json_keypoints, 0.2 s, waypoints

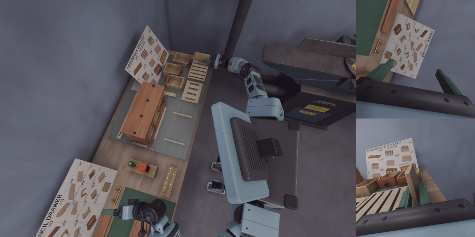R 445 -776 72, 100 0 0, 0 -100 0, 17. L 597 382 342, 84 28 -46, 43 15 89, 110. Base. Camera 338 213 1182, 13 -36 -92, -96 -28 -3
{"right": {"points": [325.0, -775.4, 71.4, 445.0, -757.0, 71.9, 445.0, -794.4, 71.9]}, "left": {"points": [496.5, 348.4, 397.5, 625.7, 392.0, 399.9, 569.3, 372.4, 284.6]}, "base": [0.0, 0.0, 0.000]}

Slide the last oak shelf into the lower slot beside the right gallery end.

{"right": {"points": [325.0, -775.6, 71.5, 445.0, -765.7, 72.1, 445.0, -786.1, 72.1]}, "left": {"points": [496.6, 348.5, 397.4, 625.8, 392.1, 399.8, 569.3, 372.5, 284.5]}, "base": [0.0, -0.1, 0.000]}
